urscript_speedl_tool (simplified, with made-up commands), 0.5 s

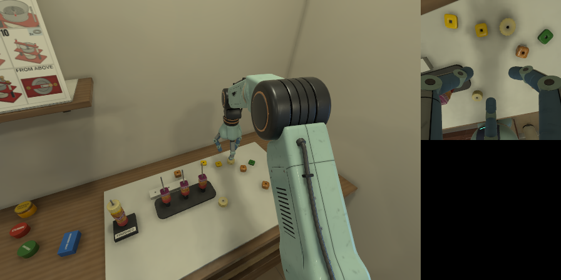R 80 527 600, -1 100 0, 93 1 -36, 60, tips 0 -38 147, 33 19 147, -33 19 147. Base. Camera 695, 0 61 79, 100 0 0

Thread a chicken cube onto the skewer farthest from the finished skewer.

speedl(in_tool([0.098, 0.115, 0.134, 0.01, 0.01, 0.33]), a=5)
rq_move(146)
set_thumb([0.000, 0.000, 0.000])
set_index([0.000, 0.000, 0.000])
set_middle([0.000, 0.000, 0.000])
set_base([0.000, 0.000, 0.000])
